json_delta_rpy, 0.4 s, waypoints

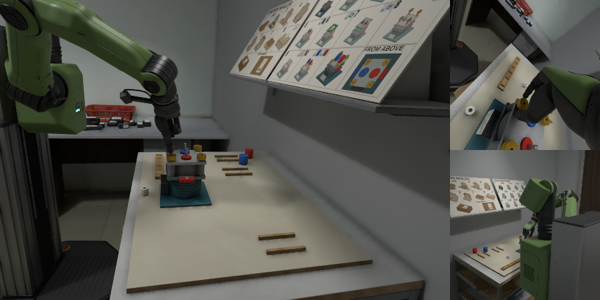R 486 -315 964, 20 2 -98, -8 100 0, 17, tips 15 24 124, 15 70 126, 7 44 75, -10 40 66. Base. Camera 554 -1061 1193, 11 95 -30, 99 -9 7

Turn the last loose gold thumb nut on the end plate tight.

{"arm": {"position": {"x": 0.1, "y": -0.3, "z": 4.5}, "grip": 0.10, "thumb": {"thumb_x": 0.0, "thumb_y": 5.0, "thumb_z": 0.0}, "index": {"index_x": 0.0, "index_y": -6.0, "index_z": 0.0}, "middle": {"middle_x": 0.0, "middle_y": 0.2, "middle_z": 0.1}, "ring": {"ring_x": 0.0, "ring_y": 0.0, "ring_z": 0.1}}}
